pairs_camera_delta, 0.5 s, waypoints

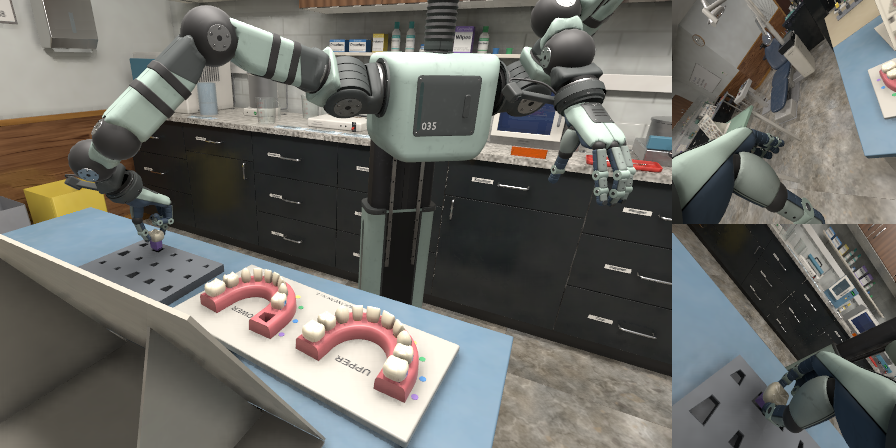R -374 20 807, -2 92 40, 48 -34 81, 12, tips 13 22 104, 13 56 105, 5 37 61, -9 34 54. L 351 -54 565, -2 92 39, -20 -39 90, 81, tips 13 10 103, 18 -89 104, 3 -89 105, -11 -90 102. Base. Camera 395, 2 -92 -39

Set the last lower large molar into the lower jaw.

R: position x=+40 y=-39 z=-55 rotation rx=+0.3 ry=-14.8 rz=-6.3 grip=-12 thumb thumb_x=+1 thumb_y=+14 thumb_z=-4 index index_x=+2 index_y=-12 index_z=-4 middle middle_x=+0 middle_y=+0 middle_z=-4 ring ring_x=+0 ring_y=+0 ring_z=-4 | L: position x=+1 y=+0 z=+0 rotation rx=-0.1 ry=+0.0 rz=+0.1 | base forward=+0 left=+0 turn_left=+0.0
